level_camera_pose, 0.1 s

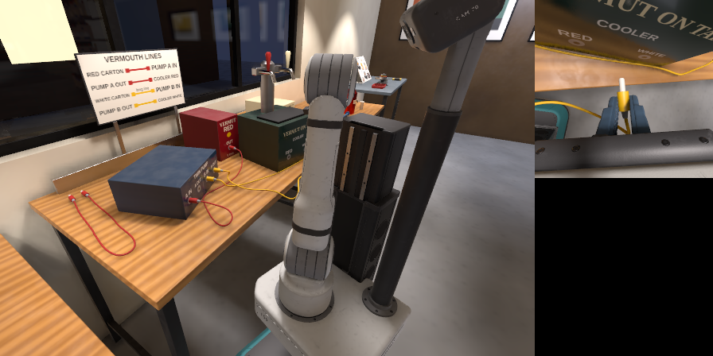R 202 402 981, -11 87 48, 50 -37 78, 15. Base. Camera 507, 0 49 87, 100 0 0
R551601495489587548550463578015 B500500500

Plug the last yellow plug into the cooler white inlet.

R556609503495587550561463570000
